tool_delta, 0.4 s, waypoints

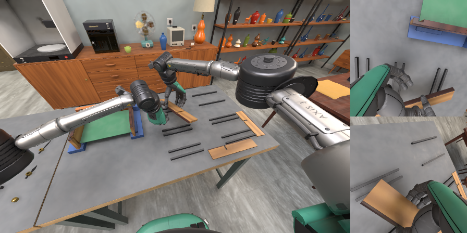R -11 393 486, -17 93 -32, 71 34 62, 56, tips 15 11 124, 22 82 125, 4 82 125, -12 78 121, -28 78 109. L -52 364 412, 35 40 85, 18 -92 36, 40, tips 15 -19 124, 23 -74 126, 6 -75 125, -10 -40 66, -21 -39 59. Base. Head -10 40. Camera 506, 1 70 71, 100 -1 0

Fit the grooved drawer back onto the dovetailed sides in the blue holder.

R507486499504499495485t501535492i499479497m500487497r501497500l500500500 L486500498500500500501t500500500i500500500m500500500r500500499l501501499 B500500500
